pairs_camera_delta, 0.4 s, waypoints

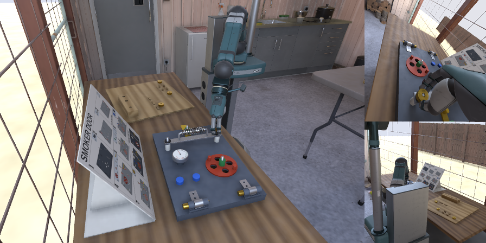R 144 32 887, 6 86 50, -40 48 -78, 19, tips 5 31 123, 24 63 125, 7 65 125. Base. Camera 581, 1 -85 -53

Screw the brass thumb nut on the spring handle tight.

position x=-2 y=-1 z=+1 rotation rx=-3.0 ry=+10.3 rz=-0.2 grip=-15 thumb thumb_x=+18 thumb_y=+29 thumb_z=-11 index index_x=-2 index_y=-11 index_z=-4 middle middle_x=-1 middle_y=-16 middle_z=-6 | base forward=+0 left=+0 turn_left=+0.0
